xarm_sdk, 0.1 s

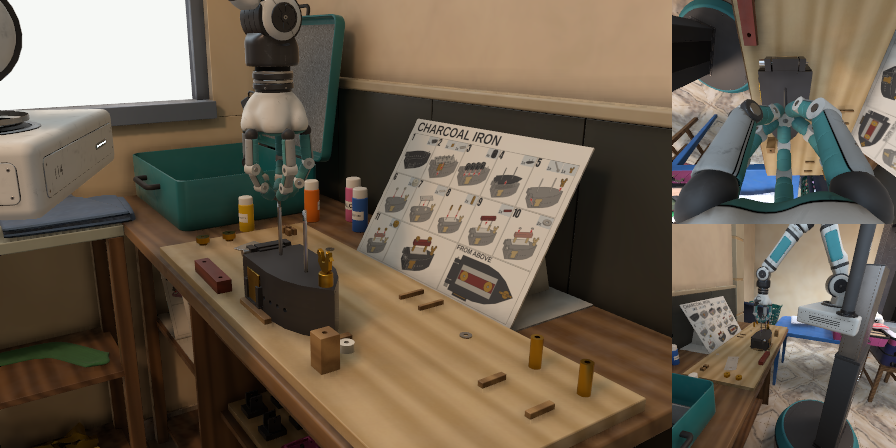R 404 202 202, 0 1 -100, 87 -50 0, 16, tips 0 -14 147, 15 -5 146, 10 14 146, -10 14 147, -14 -4 146. Base. Camera 398 -746 428, 10 95 -29, 99 -10 -1
arm.set_servo_cartesian([404.2, 202.4, 201.8, -179.8, -0.2, 59.9])
arm.set_gripper_position(87)
arm.move_thumb(0.0, -13.8, 146.9)
arm.move_index(15.3, -4.9, 146.1)
arm.move_middle(10.5, 14.4, 146.5)
arm.move_ring(-9.8, 13.7, 146.7)
arm.move_little(-14.1, -4.2, 146.2)
base.move(0.0, 0.0, 0.0)

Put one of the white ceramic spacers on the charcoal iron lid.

arm.set_servo_cartesian([403.8, 202.5, 197.4, -179.8, -0.2, 59.9])
arm.set_gripper_position(8)
arm.move_thumb(0.0, -5.6, 142.8)
arm.move_index(4.3, 0.7, 139.3)
arm.move_middle(3.4, 4.2, 140.5)
arm.move_ring(-1.4, 3.1, 139.7)
arm.move_little(-3.6, -1.4, 140.5)
base.move(0.1, 0.0, 0.0)
